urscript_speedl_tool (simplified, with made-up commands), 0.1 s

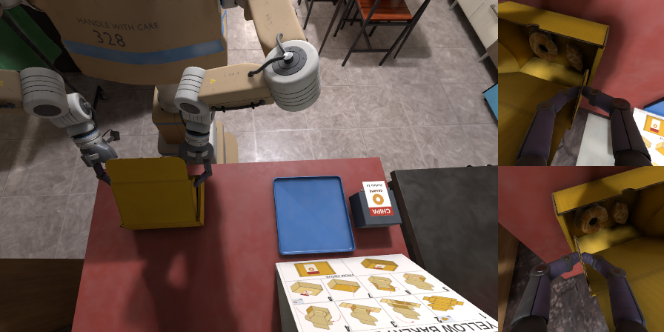R -337 659 195, 21 84 -51, 94 -31 -12, 0, tips 0 -8 144, 0 6 144. L -132 658 206, -16 84 -52, 93 31 20, 0, tips 0 8 144, 0 -6 145. Base. Camera 800, 4 93 37, 100 -5 0

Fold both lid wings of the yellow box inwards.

right: speedl(in_tool([0.065, -0.036, 0.047, -0.38, -0.21, -0.26]), a=5)
right: rq_move(255)
right: set_thumb([0.000, 0.000, 0.000])
right: set_index([0.000, 0.000, 0.000])
left: speedl(in_tool([0.062, 0.033, 0.047, 0.40, -0.23, 0.27]), a=5)
left: rq_move(255)
left: set_thumb([0.000, 0.000, 0.000])
left: set_index([0.000, 0.000, 0.000])
set_base([0.000, 0.000, 0.00])
